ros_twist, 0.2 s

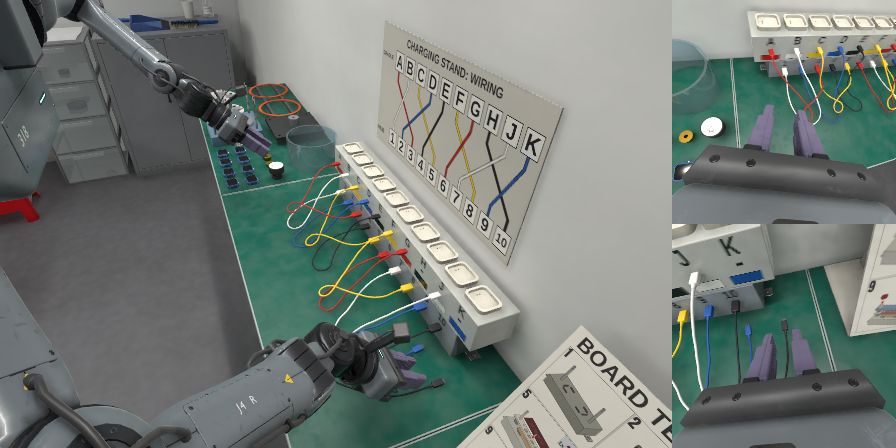R 558 -330 77, 76 1 -64, 1 -100 0, 25. L 463 352 186, 72 -25 -64, -33 -94 0, 30. Base. Camera 294 -663 713, 27 74 -61, 94 -34 1

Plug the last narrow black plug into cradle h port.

right_twist: {linear: {x: 0.136, y: 0.006, z: -0.042}, angular: {x: 0.00, y: 0.00, z: 0.00}}
right_gripper: {position: 0.021}
left_twist: {linear: {x: 0.000, y: 0.000, z: 0.000}, angular: {x: 0.00, y: 0.00, z: 0.00}}
left_gripper: {position: 0.030}
cmd_vel: {linear: {x: 0.000, y: 0.000}, angular: {z: 0.00}}
